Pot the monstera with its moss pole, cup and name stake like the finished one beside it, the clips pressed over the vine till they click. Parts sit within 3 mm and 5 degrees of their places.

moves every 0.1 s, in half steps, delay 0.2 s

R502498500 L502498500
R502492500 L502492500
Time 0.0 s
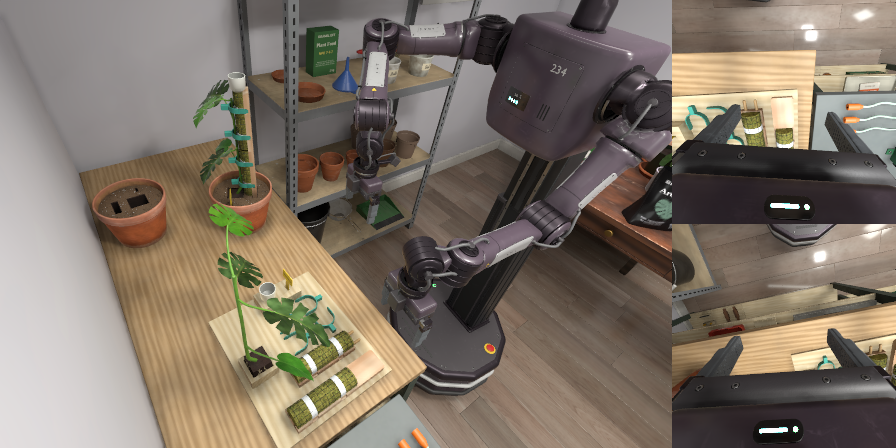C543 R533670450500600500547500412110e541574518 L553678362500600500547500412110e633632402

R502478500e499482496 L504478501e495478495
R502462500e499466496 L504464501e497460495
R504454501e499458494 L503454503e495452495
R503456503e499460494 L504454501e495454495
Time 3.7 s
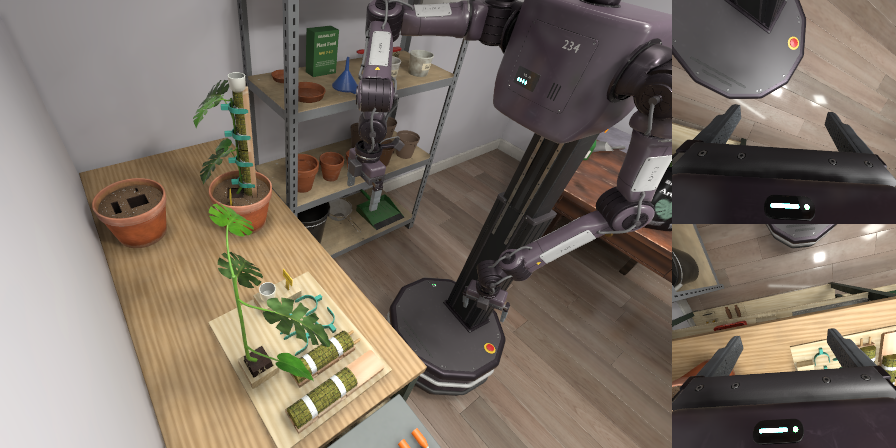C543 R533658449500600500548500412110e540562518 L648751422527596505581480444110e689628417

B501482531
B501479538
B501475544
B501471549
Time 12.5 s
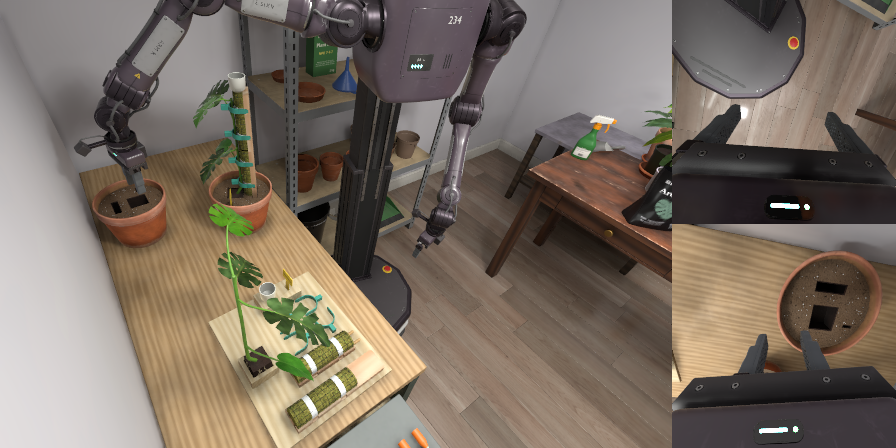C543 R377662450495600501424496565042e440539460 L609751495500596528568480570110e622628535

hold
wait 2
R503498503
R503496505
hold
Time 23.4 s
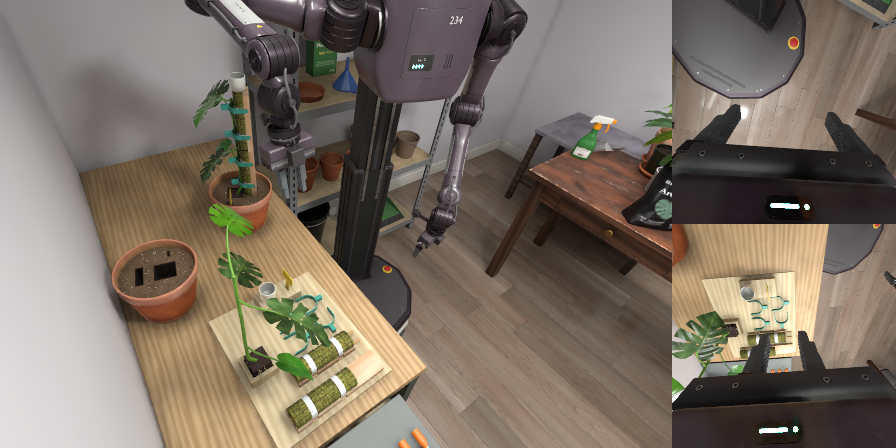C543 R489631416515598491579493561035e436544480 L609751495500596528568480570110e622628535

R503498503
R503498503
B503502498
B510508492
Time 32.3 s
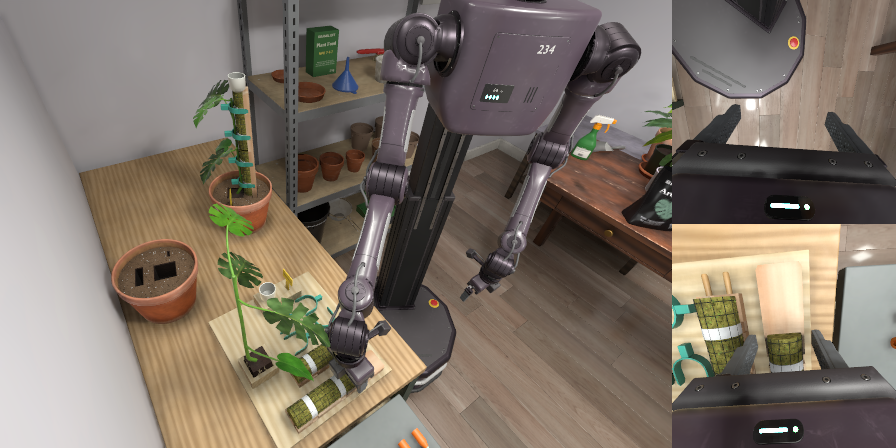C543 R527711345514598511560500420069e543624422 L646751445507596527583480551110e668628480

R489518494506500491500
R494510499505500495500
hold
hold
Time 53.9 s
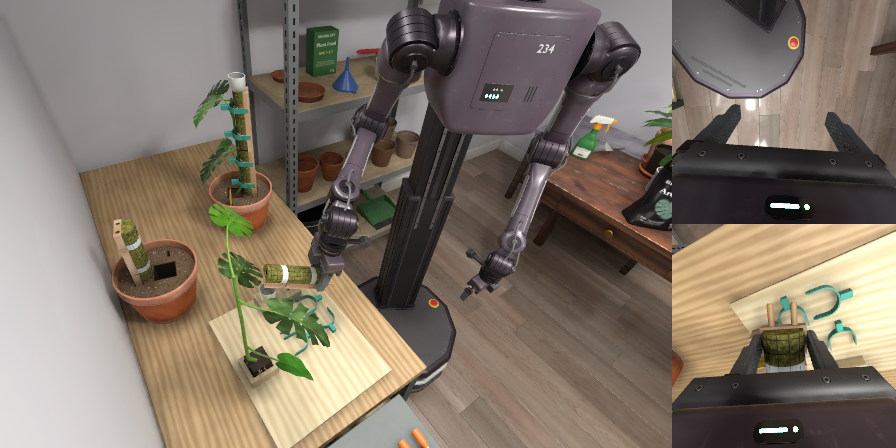C543 R501691406474597498528505404055e535618493 L646751445507596527583480551110e668628480

R411446532485510523500
R410444518485506523500
R407442505487502524500e472474518
R408442492489498522500e472486506
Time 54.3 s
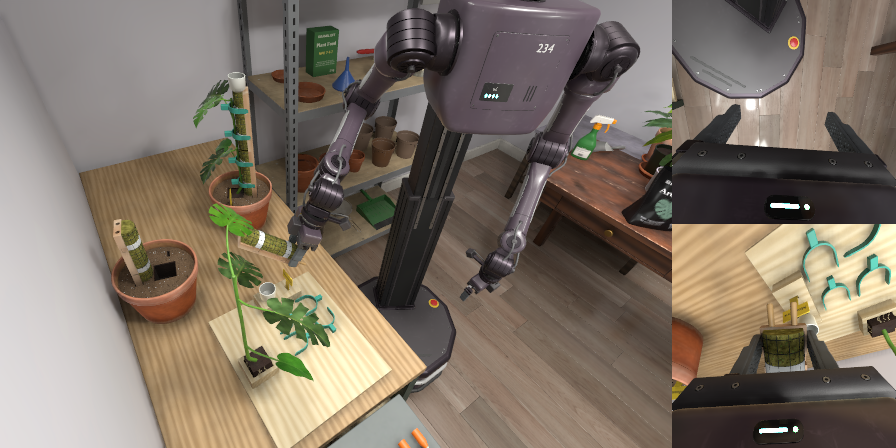C543 R481680413457590489520498402055e529608503 L646751445507596527583480551110e668628480

R409440485491494521500e476494497
R410438479491492521500e473498490
R413438475494490519500e470498487
R416438472496490520500
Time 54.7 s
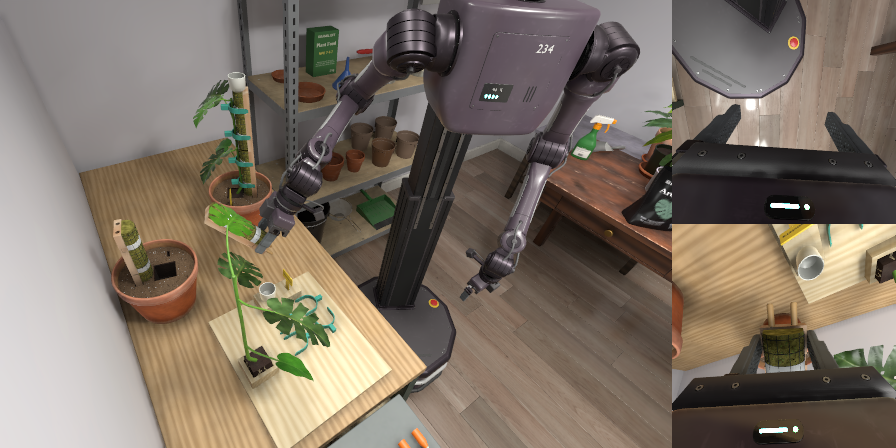C543 R463668410446582482524494403055e526607503 L646751445507596527583480551110e668628480

R417436468496488520500
R417436466496486520500
R422434465496486520500e453490480
R424436465498486520500
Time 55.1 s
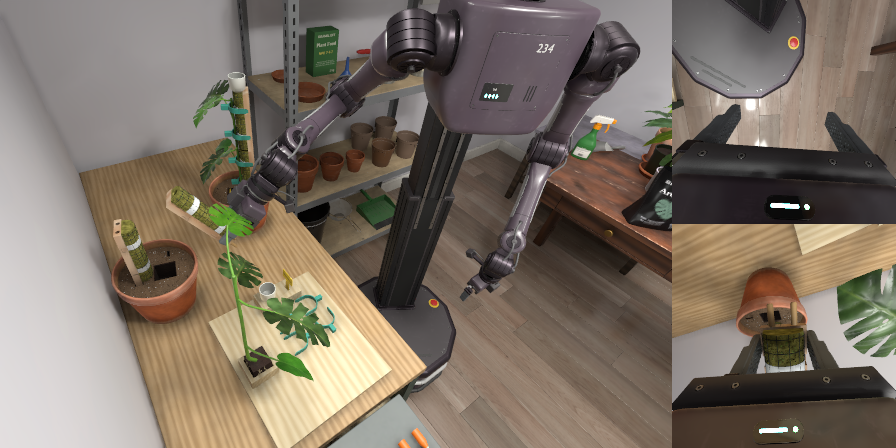C543 R441653402436572472535495406055e517608497 L646751445507596527583480551110e668628480

R429440466498486520500
R445450472497488516500
R461462479497492512500
R483478492499496506500
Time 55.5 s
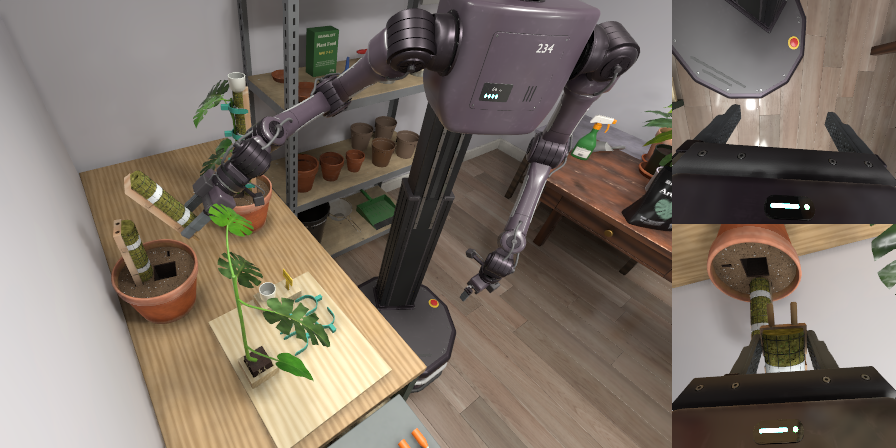C543 R427642395431563465544498410055e509606494 L646751445507596527583480551110e668628480

hold
hold
R502498502
hold
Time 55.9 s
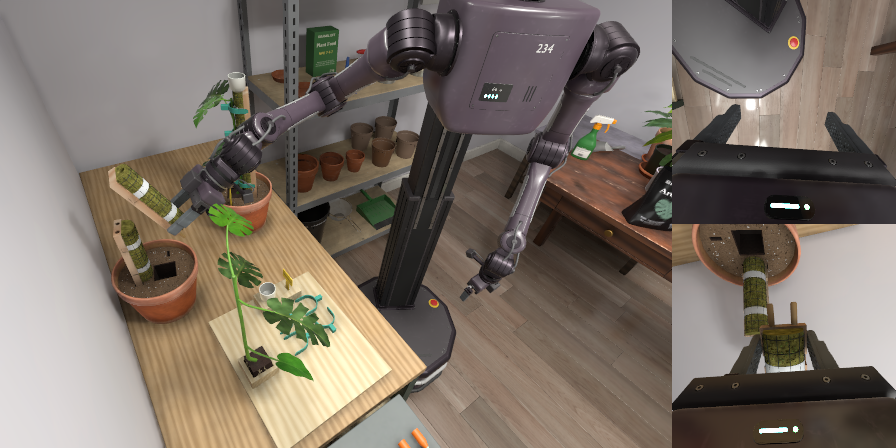C543 R423638393430560462546499411055e506605492 L646751445507596527583480551110e668628480

R500498502500500502500
R483492503496502509500
R462484504492504519500e480476508
R445478507488504526500
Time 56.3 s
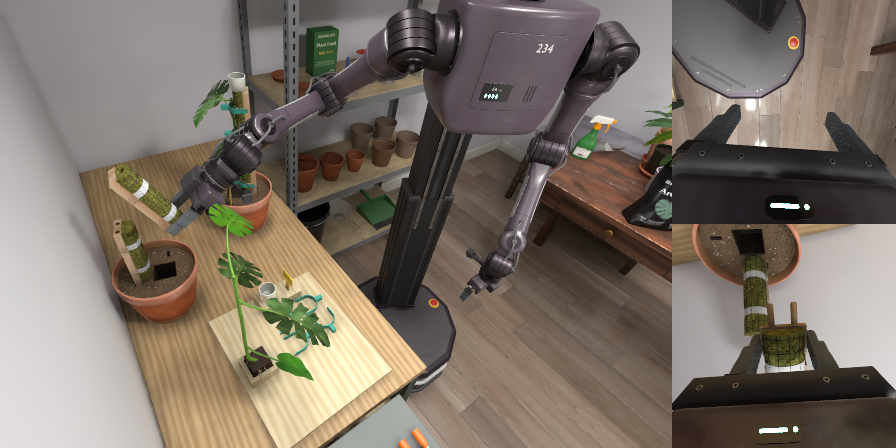C543 R421638393428558462546499411055e505604492 L646751445507596527583480551110e668628480

R433476508487506532500
R429474507487508534500
R433474508487508534500e474494476
R441476508487506530500e475498472
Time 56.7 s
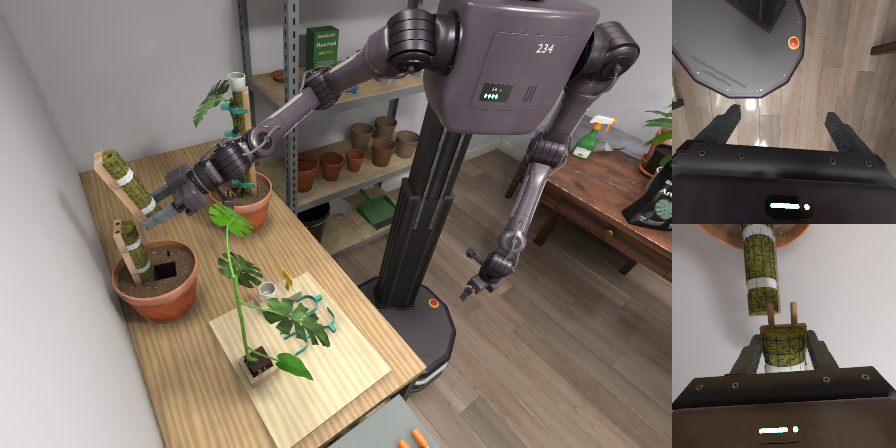C543 R408634394417540461542500409055e501600492 L646751445507596527583480551110e668628480

R448482505490506527500e480504467
R461496502492504517500
R474508498496502507500
R488508499
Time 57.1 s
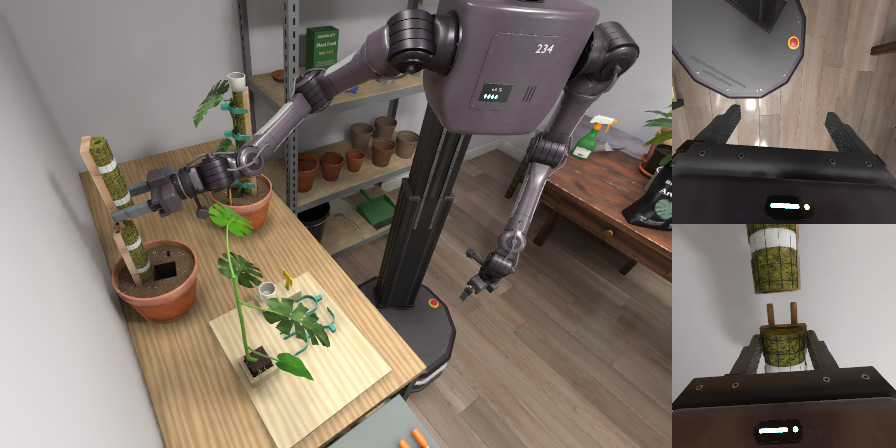C543 R394631394409517463538501407055e495600484 L646751445507596527583480551110e668628480

R500500502
hold
hold
hold
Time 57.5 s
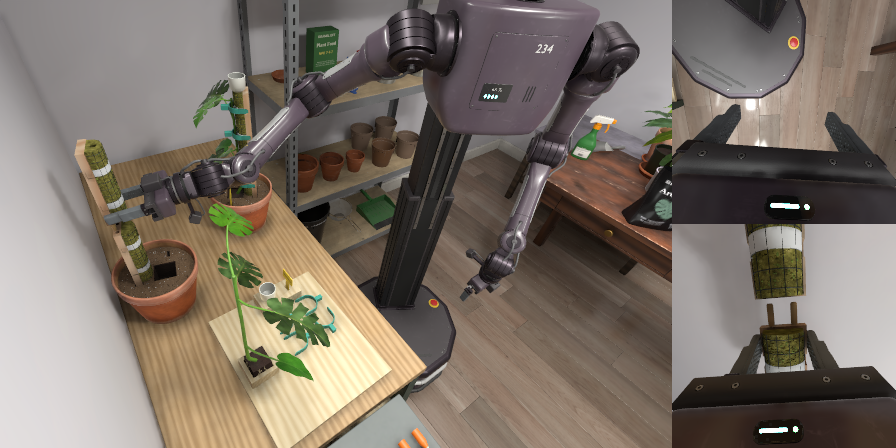C543 R392632394409516463538501407055e495601483 L646751445507596527583480551110e668628480

hold
R502504502
R503510503
R505512503
R504512501
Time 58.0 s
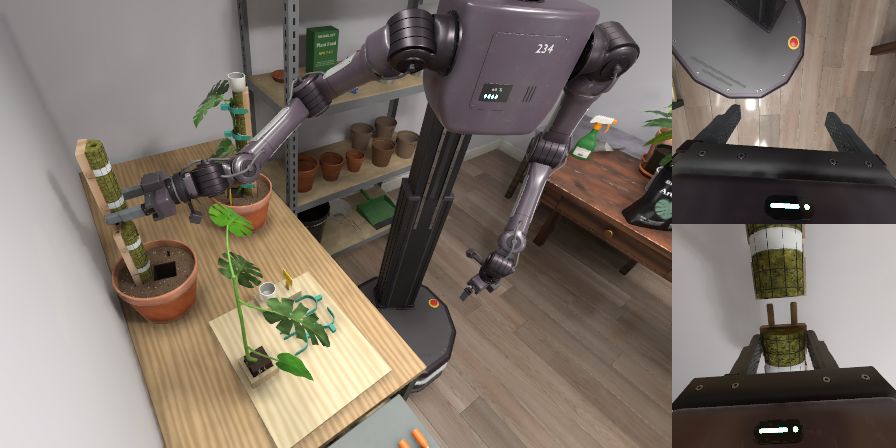C543 R392633394409517463538501407055e495602482 L646751445507596527583480551110e668628480

hold
R502500502
hold
hold
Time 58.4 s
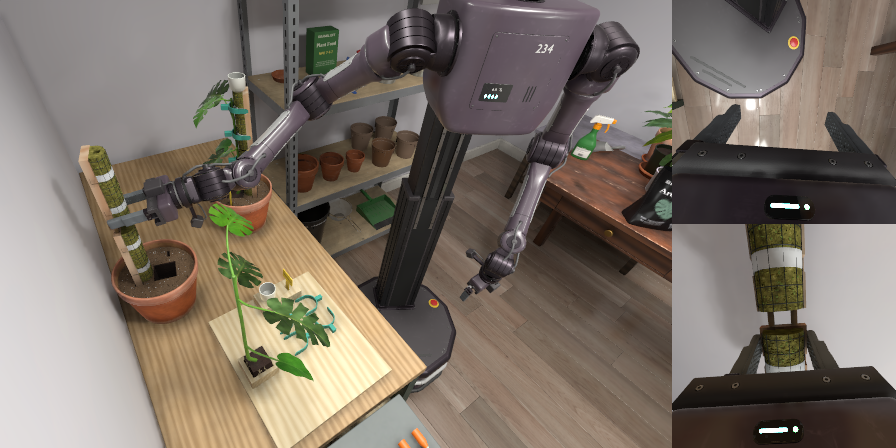C543 R392636394408516463538501407055e495602481 L646751445507596527583480551110e668628480

R503496503
hold
R502502502
R502512502
R502518500
R502520500
R502514502
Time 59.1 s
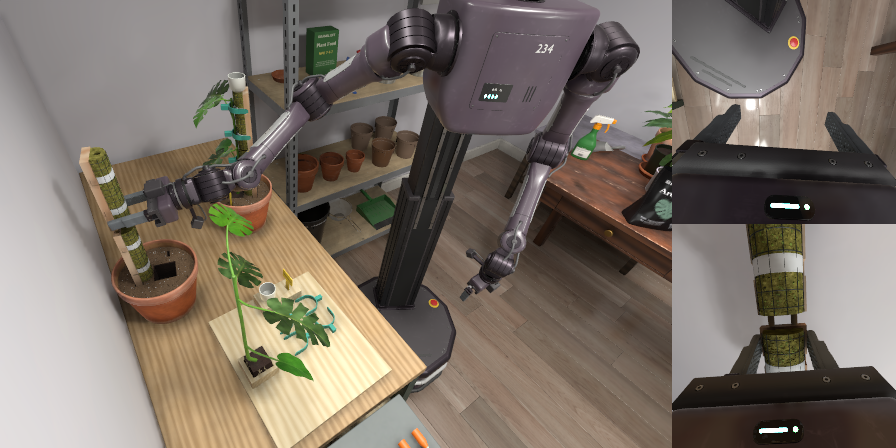C543 R392638394409517463538501407055e496603480 L646751445507596527583480551110e668628480

hold
R503500503
hold
hold
